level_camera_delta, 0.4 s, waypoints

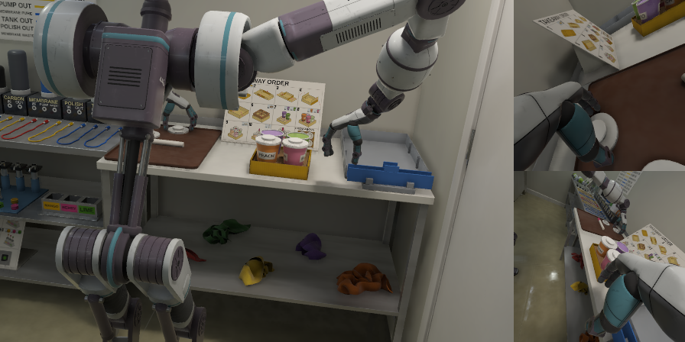R 311 510 1540, 0 100 -1, -74 0 68, 82, tips 21 7 153, 30 109 155, 6 109 155. L -311 622 2146, 0 100 1, -98 1 -21, 91, tips 21 -2 153, 30 -114 155, 6 -114 154. Base. Camera 1452, 2 35 93, 100 -6 0

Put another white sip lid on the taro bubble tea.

R500500500500500500501t500500500i500500500m500500500 L498500503500500500504t500503500i500498500m500498500 B500500500
